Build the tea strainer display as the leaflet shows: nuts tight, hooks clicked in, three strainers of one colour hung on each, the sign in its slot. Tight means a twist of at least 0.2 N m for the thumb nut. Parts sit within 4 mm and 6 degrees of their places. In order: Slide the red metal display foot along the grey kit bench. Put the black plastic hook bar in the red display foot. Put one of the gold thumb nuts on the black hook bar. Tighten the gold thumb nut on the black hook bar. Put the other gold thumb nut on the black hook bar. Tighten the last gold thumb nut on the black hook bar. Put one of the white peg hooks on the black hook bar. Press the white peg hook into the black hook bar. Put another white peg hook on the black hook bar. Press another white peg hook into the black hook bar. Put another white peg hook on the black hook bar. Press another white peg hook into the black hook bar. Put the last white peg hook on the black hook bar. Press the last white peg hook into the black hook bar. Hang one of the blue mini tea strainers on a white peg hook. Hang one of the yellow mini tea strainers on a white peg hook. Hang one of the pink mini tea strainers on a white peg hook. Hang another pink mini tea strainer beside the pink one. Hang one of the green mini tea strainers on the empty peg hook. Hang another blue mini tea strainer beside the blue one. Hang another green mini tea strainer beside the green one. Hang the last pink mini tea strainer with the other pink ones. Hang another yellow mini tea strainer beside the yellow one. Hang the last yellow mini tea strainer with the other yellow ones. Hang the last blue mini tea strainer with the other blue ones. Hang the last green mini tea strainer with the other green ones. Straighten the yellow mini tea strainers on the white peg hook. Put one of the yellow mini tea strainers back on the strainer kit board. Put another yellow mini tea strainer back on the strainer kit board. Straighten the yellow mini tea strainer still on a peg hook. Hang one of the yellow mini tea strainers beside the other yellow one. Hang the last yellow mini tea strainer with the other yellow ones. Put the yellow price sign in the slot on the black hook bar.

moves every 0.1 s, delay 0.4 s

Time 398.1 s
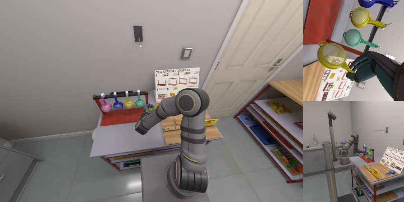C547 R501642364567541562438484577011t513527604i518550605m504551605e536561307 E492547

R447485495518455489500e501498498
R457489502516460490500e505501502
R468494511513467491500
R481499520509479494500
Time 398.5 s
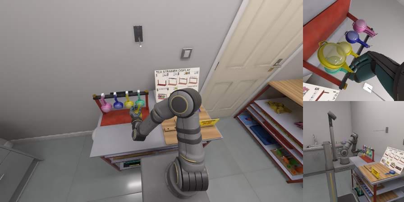C547 R476636360532520592407489535011t513527604i518550605m504551605e529561307 E492547

R491501525
R497502520
R500501513
hold
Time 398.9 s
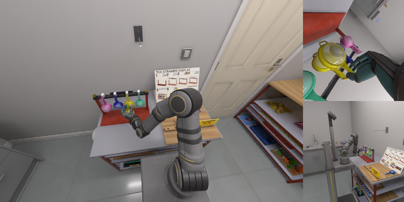C547 R460632361492502600400498493011t513527604i518550605m504551605e530562307 E492547

hold
hold
hold
hold
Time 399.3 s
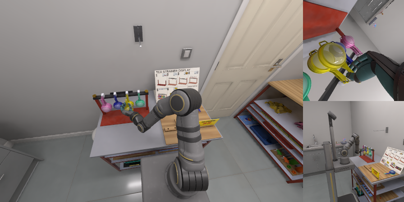C547 R459633366486499599401500486011t513527604i518550605m504551605e531564310 E492547

hold
R500500506501499499500
R499501512502499497500i500495499m499496498
R498503518
R498503520
R499503518
R499503514501500500500
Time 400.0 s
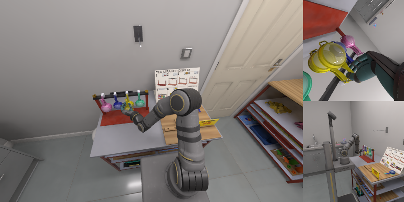C547 R459633367486499599401500486011t513527604i518550605m504551605e531564310 E492547

R500503509502500500500
R500502505503500501500
R501502503
R500502501503500500500
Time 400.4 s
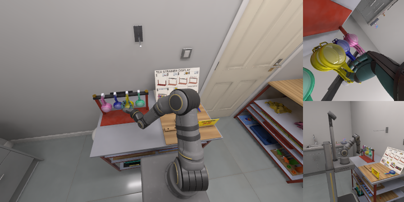C547 R458634372486498599401503486011t513527604i518551606m503550605e531566312 E492547

R500501501502500500500
hold
hold
R501500500
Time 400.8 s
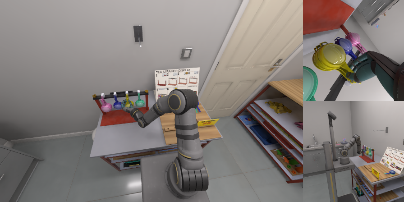C547 R458635375486495599401502486011t513527604i518551606m503550605e530568314 E492547

hold
hold
hold
hold
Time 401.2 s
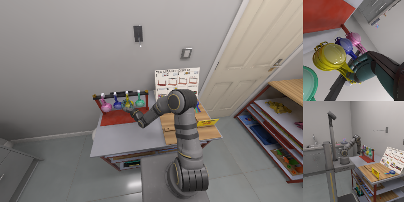C547 R457635375486494599401503486011t513527604i518551606m503550605e530569314 E492547

Rt500504499i500497499m500498499
Rt501500500i500499500m500499500
Rt500499500i500501500m500501500
Rt500499500i500502500m500502500
Rt500498500i500503500m500503500
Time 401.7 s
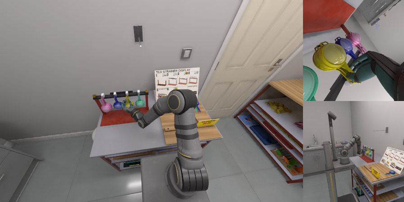C547 R458635375486494599401503486011t513527604i518551606m503550605e530569314 E492547

Rt500498500i500503500m500503500
Rt500497500i500504500m500504500
Rt500498500i500504500
Ri499502500m501503500
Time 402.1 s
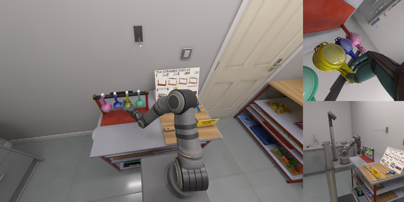C547 R458635375486494599401503486014t513525604i518552606m502552605e530569314 E492547

hold
R502500495
R503501485
R508501472499502503500t500497500i500503500m500503500
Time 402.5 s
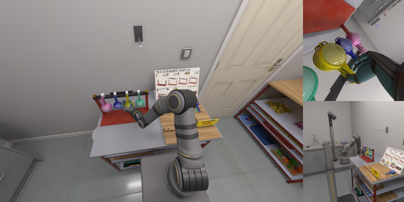C547 R458635375486494599401503486021t513523604i518556606m502556605e530569314 E492547

R515501461498507507500e501496496
R529500463496515513500e502501501
R544500475495526520500e505508508
R559500492494534525500e508514513
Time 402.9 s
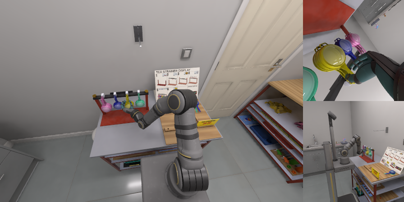C547 R458635372486494599401503486022t513522604i518557606m503557605e530568314 E492547

R569500505494540527500e512518516
R576501513495543528500e518518516
R580502518495544528500e524518514
R582503523495544528500e531516511
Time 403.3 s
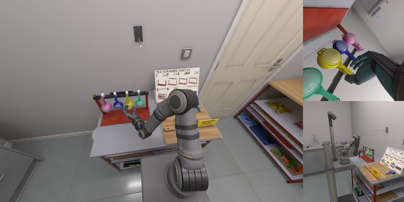C547 R467635362503498600401488503027t513520604i518560606m503560605e530568314 E492547

R583503527495544529500e537514507
R583503530496543530500e538510503
R584504531496543530500e530499495
R584504531497542531500e525493490
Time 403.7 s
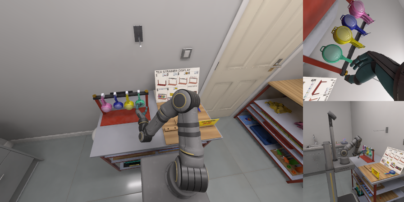C547 R492636365545511589419462545028t513520604i518560606m503560605e535573318 E492547

R585504531498542531500
R585504530499542532500
R587504529500542532500e537505491
R588505527501542532500e539509491
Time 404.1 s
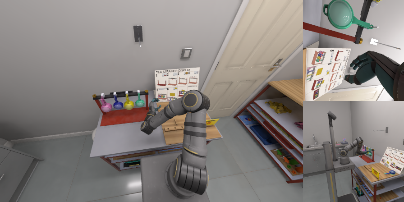C547 R518638374572534560463446576028t513520604i518560606m503560605e546576319 E492547

R589504526502541532500e539513491
R589505524503539533500e538515490
R589505523504538534500e536518490
R588506521506537535500e534521491
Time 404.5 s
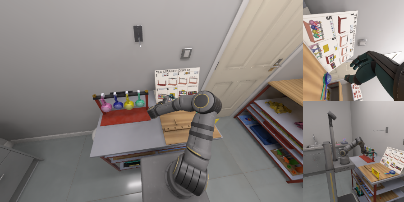C547 R545641382576561525519444581028t513520604i518560606m503560605e556574316 E492547

R587509518508535536500e532525492
R586514515510533536500e530530494
R584520512512531536500e528535495
R572530509512526530500
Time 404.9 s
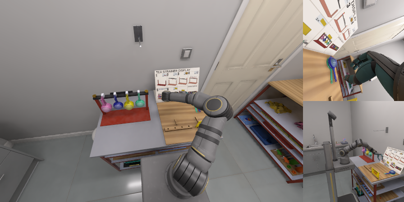C547 R572643389554584498568458560028t513520604i518560606m503560605e568579313 E492547

R552541505510518521500
R529545503506510511500
R512542501
R503532501
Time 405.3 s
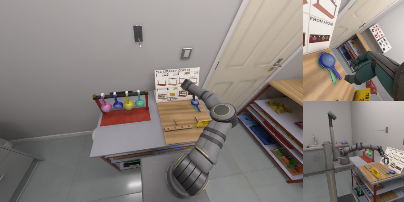C547 R597648393515599494596487527028t513520604i518560606m503560605e577588311 E492547

R500519500501500500500
hold
hold
R500500500
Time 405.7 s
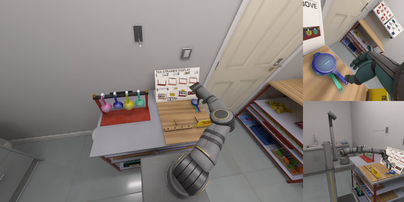C547 R607661395500600499599500514028t513520604i518560606m503560605e581597311 E492547

hold
hold
hold
R500507501t500502500i500497500m500497500
R499515501t500504500i500496499m500499500
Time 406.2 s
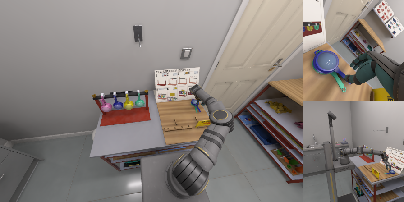C547 R607665395500600500599500514028t513520604i518560606m503560605e581599312 E492547

R499523500499501500500t500508498i500494498m500498499
R499526500t500501500i500498500m500499500
R499524500i500501500
R500520500i500502501m500499501
R500513500m500499500
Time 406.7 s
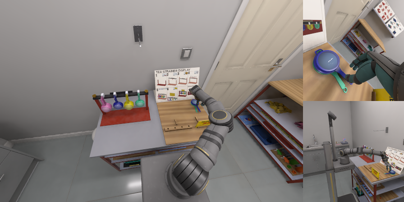C547 R607667395500600500599500514023t513522604i518557605m503558605e581600312 E492547

R500507500
hold
Rt500503500i500497500m500497500
Rt500505500i500494500m500495500
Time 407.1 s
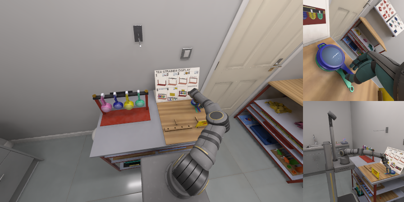C547 R607675395500600499599500513022t513523604i518556605m503557605e580604314 E492547

hold
Rt500504500i500494500m500495500
Ri500494500m500495500
Rt500499500i500499500m500495500
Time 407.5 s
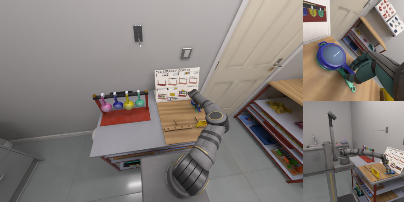C547 R607676395500600499599500513020t513523604i518555606m503555605e580605314 E492547

Rt500504499i500497499m500500499
Rt500509497i500495498m500500499
Rt501513496i500494497
Rt501511497m500498499
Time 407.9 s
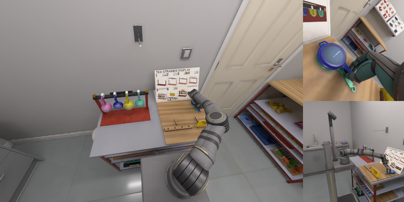C547 R607676395500600499599500513012t513525605i518550606m503550606e580605314 E492547

Ri499493498m500496499
hold
hold
hold
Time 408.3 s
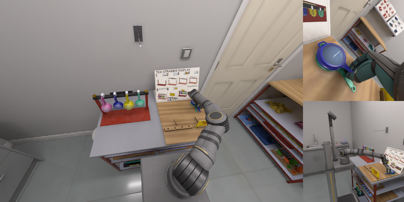C547 R607676395500600499599500513011t513527604i518550605m503551605e580605314 E492547

R500490500
R499479500
R496466499500499499500
R490459498498496497500
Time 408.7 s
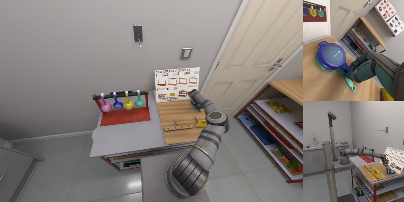C547 R607676395500600499599500513011t513527604i517550606m503551605e580605314 E492547

R471458494494488490500e499470493
R450461488489480483500e493466496
R431469482486472477500e487463498
R421476477484467473500e481463500
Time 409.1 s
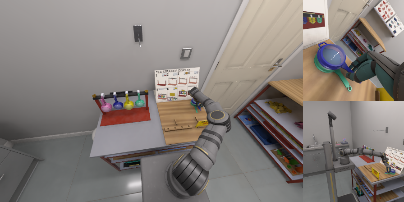C547 R606670395500600499599500513011t513527604i517550606m503550605e580602313 E492547

R415482473485464472500e476465502
R413485470486463472500e471468505
R411487469489462473500e469472506
R411488468490462474500e466476508
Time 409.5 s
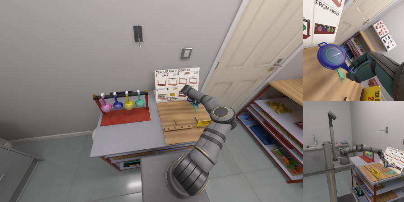C547 R592658391519598491593485535011t513527604i517550606m503550605e579592311 E492547

R411488467492461475500e464479508
R411488467493460476500e462482509
R412488466494459476500e461484508
R413488466495458477500e459487508
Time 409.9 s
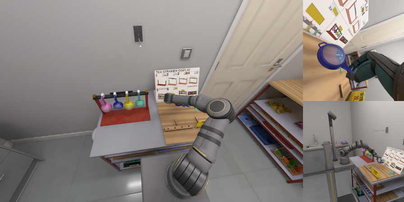C547 R566653382551586493564468570011t513527604i517550606m503550605e571582312 E492547

R413488466496458477500e457489507
R414488467498458477500e456491506
R414488469500458477500e455492504
R415489471502457477500e455494501
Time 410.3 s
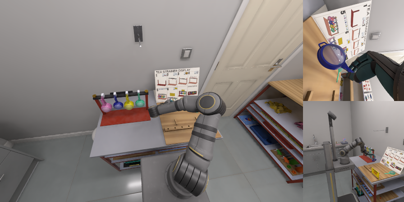C547 R539648372571569514518463591011t513527604i517550606m503550605e560575315 E492547

R415488473503457478500e457494498
R415488475505458479500e460494496
R415488478507458481500e463495494
R416488481509458482500e467495493
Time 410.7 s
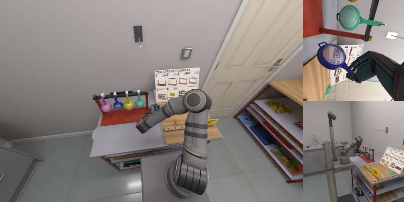C547 R512644363572551547467467588011t513527604i517550606m503550605e546572317 E492547

R415487486511457484500e472495492
R416486490513457484500e478495492
R419485496515457484500e484495492
R424485502516458483500e489496494
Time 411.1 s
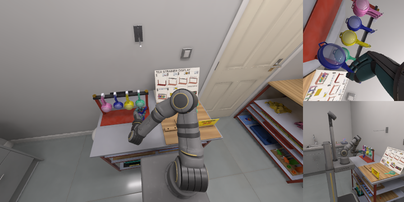C547 R484640356553532578425475561011t513527604i517550606m503550605e533570316 E492547

R437489513515464484500
R452494523512472486500
R470498529508483491500
R483501529
